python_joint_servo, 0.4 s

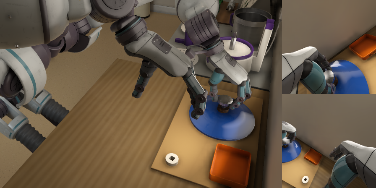R joints 28 133 35 118 107 -59 53, 658 -238 268, 0 0 -100, 100 0 0, 119, tips 21 -14 152, 30 130 154, 6 130 155. L joints 152 37 -102 109 74 -71 72, 781 32 87, 0 -1 -100, -100 9 0, 39, tips 21 -27 153, 31 -86 155, 5 -87 154. Torso joints 228. Base. Camera 785 -699 676, -29 71 -64, 93 38 -1
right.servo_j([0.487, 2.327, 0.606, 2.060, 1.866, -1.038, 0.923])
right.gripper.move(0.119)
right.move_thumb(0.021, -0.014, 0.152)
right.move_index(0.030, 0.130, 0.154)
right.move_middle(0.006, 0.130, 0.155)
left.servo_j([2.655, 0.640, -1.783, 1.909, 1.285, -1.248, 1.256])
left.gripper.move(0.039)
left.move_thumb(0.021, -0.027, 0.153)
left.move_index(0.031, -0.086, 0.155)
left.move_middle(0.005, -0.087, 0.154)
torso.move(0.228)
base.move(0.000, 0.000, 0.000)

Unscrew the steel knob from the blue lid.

right.servo_j([0.489, 2.325, 0.606, 2.060, 1.866, -1.039, 0.923])
left.servo_j([2.642, 0.486, -1.766, 1.831, 1.290, -1.668, 1.865])
left.gripper.move(0.024)
left.move_thumb(0.023, -0.054, 0.146)
left.move_index(0.030, -0.068, 0.150)
left.move_middle(0.006, -0.077, 0.151)
